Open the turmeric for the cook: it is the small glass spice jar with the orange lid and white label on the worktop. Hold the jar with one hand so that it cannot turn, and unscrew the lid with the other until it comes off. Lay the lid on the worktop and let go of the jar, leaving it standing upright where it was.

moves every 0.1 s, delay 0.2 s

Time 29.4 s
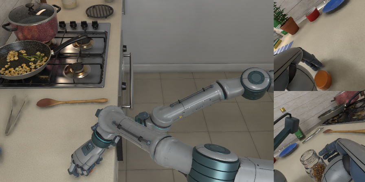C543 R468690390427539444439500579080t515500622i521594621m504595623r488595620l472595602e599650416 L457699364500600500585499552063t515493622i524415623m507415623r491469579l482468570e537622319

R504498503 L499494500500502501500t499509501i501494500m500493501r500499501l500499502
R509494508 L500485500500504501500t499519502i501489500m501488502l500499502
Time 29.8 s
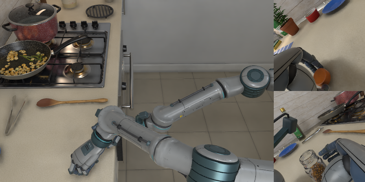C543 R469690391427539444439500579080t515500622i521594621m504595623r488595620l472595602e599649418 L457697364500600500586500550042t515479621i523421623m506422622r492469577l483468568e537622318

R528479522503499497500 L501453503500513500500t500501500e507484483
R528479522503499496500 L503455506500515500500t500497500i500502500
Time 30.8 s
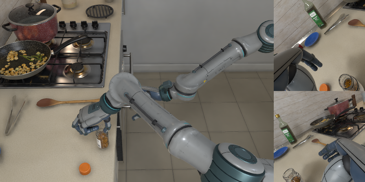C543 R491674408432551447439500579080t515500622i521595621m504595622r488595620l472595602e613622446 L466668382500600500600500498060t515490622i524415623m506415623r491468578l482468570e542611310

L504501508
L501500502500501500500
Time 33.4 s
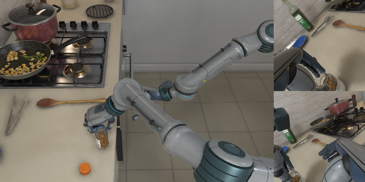C543 R491674408432551447439500579080t515500622i521595621m504595622r488595620l472595602e613621446 L468678389500600500599500489026t515476622i524436623m506435623r491469575l483469566e540615315

L469491498501503501500r500501496l501501496
L463495498500503501500t502484496r500501496l501500496
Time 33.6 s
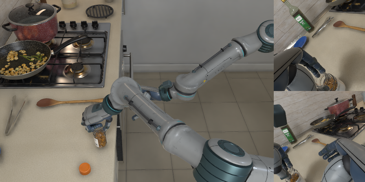C543 R491674408432551447439500579080t515500622i521595621m504595622r488595620l472595602e613621446 L465676389500600500599500488026t515476622i524436623m507435623r492470573l483469563e540615316

L462498498500503502500
L463500498501504502500r500501496
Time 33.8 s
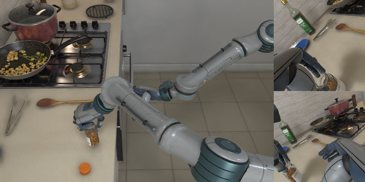C543 R491674408432551447439500579080t515500622i521595621m504595622r488595620l472595602e613621446 L457674389500600500599500486026t515476622i524436623m507435623r492471571l483470561e539616318

L465501498501503502500m499508497r500500496l500499498
L471503498
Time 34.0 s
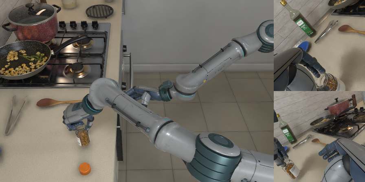C543 R491674408432551447439500579080t515500622i521595621m504595622r488595620l472595602e613621446 L449674388499600500599501484026t515477622i524436623m507435623r492471569l484470559e538619323

L478506499500501501500r500500496
L486508499500501501500
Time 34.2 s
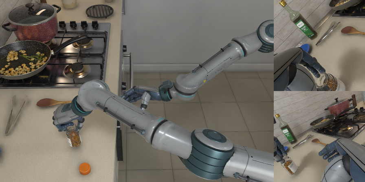C543 R491674408432551447439500579080t515500622i521595621m504595622r488595620l472595602e613621446 L442675388498600501598502482026t515476622i524436623m506435623r492471567l484469558e538624330

L492508499
L496503499
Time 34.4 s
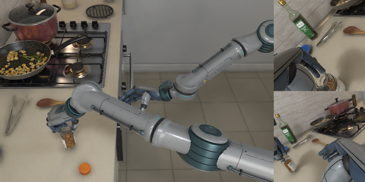C543 R491674408432551447439500579080t515500622i521595621m504595622r488595620l472595602e613621446 L438676388498600501598502481026t515476622i524436623m506435623r492471566l483469557e538629338

L498500500500500501500
L499500500
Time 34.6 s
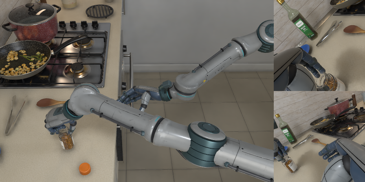C543 R491674408432551447439500579080t515500622i521595621m504595622r488595620l472595602e613621446 L436678388497600501598503481026t515476622i524436623m506435623r492471565l483469557e539633342

hold
hold
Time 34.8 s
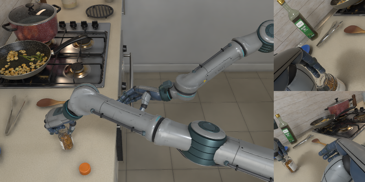C543 R491674408432551447439500579080t515500622i521595621m504595622r488595620l472595602e613621446 L436678388497600501598504480026t515476622i524436623m506435623r492472565l483469557e540634344

hold
hold
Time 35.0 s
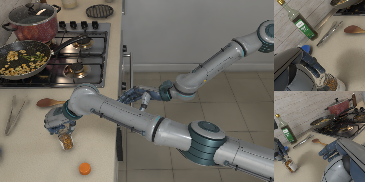C543 R491674408432551447439500579080t515500622i521595621m504595622r488595620l472595602e613621446 L436678388497600501598504480026t515476622i524436623m506435623r492472565l483469557e540634344

L500500500t501487497i498507499m500507498
Lt500495499i499502500m500503499r500500499
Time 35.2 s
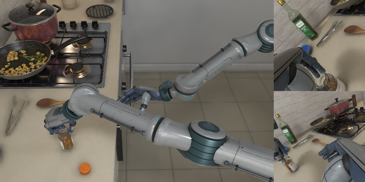C543 R491674408432551447439500579080t515500622i521595621m504595622r488595620l472595602e613621446 L436678388497600501598504480026t515476622i524436623m506435623r492472565l483469557e540634344

Lt500501500i500499500m500499500r500500501
Lt500503500i501497500m500497500r499500500
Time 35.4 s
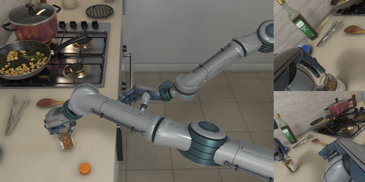C543 R491674408432551447439500579080t515500622i521595621m504595622r488595620l472595602e613621446 L436678388497600501598504480026t515476622i524436623m506435623r492472565l483469557e540634344

Lt500505500i501492501m500495500r500500499
Lt500515499i500485499m500481499r500500503l500500502
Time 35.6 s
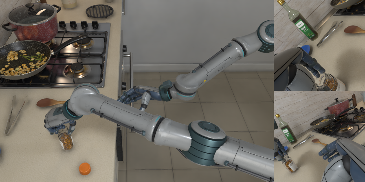C543 R491674408432551447439500579080t515500622i521595621m504595622r488595620l472595602e613621446 L436678388496600501598504480028t515478622i524435623m506434623r492472566l483469557e540634344

Lt500516500i499479500m500479500r500499506l499500509
Lt500510500i499485499m500484500l500500506
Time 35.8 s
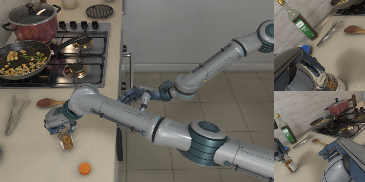C543 R491674408432551447439500579080t515500622i521595621m504595622r488595620l472595602e613621446 L436678388496600501598504480035t515480622i525430624m506431623r492472566l483469557e540634344

Ll499499509
Lr500499503l500499505
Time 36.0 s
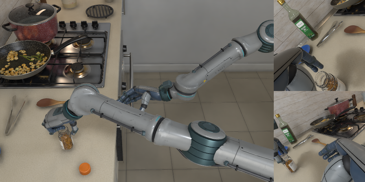C543 R491674408432551447439500579080t515500622i521595621m504595622r488595620l472595602e613621446 L436678388496600501598504480055t515489622i524421624m506419623r492471568l483469559e540634344

Lr500499503
L500494500501500502500r500499503
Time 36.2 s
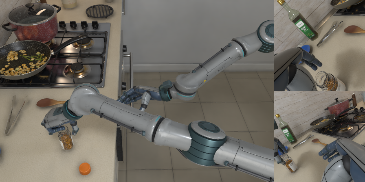C543 R491674408432551447439500579080t515500622i521595621m504595622r488595620l472595602e613621446 L436678388496600501598504480065t515493622i524413623m506413623r492470572l482469565e540634344

L500487500502500504500r499499503l500499502
R500500499 L503479498503500507500r499499503l500499502e496472466
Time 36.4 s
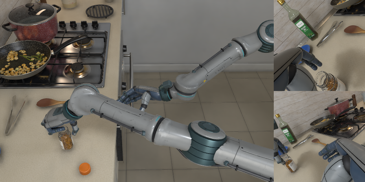C543 R491674408432551447439500579080t515500622i521595621m504595622r488595620l472595602e613621446 L436678388496600501598504480065t515493622i524413623m506412623r492470575l482468567e540634344

L507474497503500509500l500499502e499467461
L511473494504500510500e503468458
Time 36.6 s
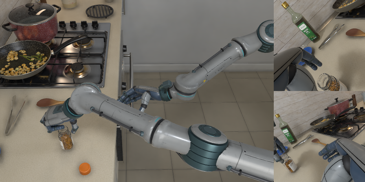C543 R491674408432551447439500579080t515500622i521595621m504595622r488595620l472595602e613621446 L436674388492600503598508481065t515493622i524413623m506412623r491469576l482468568e538630338

L516473494505501512500l500500501
L521476492505501513500
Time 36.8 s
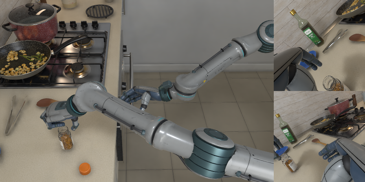C543 R491674408432551447439500579080t515500622i521595621m504595622r488595620l472595602e613622446 L437668387485599505597516481065t515493622i524413623m506412623r491469578l482467569e538623330

L524477491506500513500l500500501
L525479491506500513500
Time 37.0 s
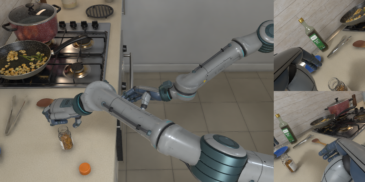C543 R491674408432551447439500579080t515500622i521595621m504595622r488595620l472595602e613622446 L441663385475596509595526482065t515493622i524413623m506412623r491469578l482467569e539616320

L525479491506500513500
L522482492505500511500l501500501
